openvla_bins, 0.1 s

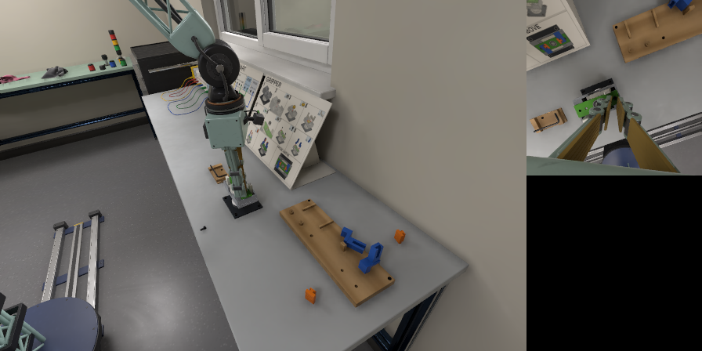R -66 35 751, 9 81 58, -3 59 -81, 14. Base. Camera 557, -8 -81 -58

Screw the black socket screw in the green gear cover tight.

128 129 127 126 105 112 20 128 128 128
